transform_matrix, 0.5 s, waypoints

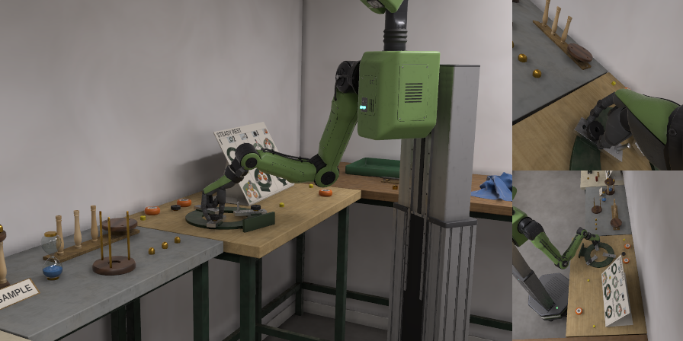R 479 -325 38, 0 0 -100, 82 -58 0, 5, tips -3 33 124, 32 62 125, 6 45 69, -10 42 61. Base. Camera 1033 1471 537, -35 -92 -18, -93 36 1
matrix: 0.576 0.818 -0.001 0.479 0.818 -0.576 0.003 -0.325 0.002 -0.003 -1.000 0.038; gripper: 0.005; thumb: -0.003 0.033 0.124; index: 0.032 0.062 0.125; middle: 0.006 0.045 0.069; ring: -0.010 0.042 0.061
base: 0.000 0.000 0.000

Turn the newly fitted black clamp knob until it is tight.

matrix: 0.576 0.817 -0.002 0.478 0.817 -0.576 0.002 -0.325 0.001 -0.003 -1.000 0.038; gripper: 0.000; thumb: 0.013 0.041 0.122; index: 0.022 0.052 0.120
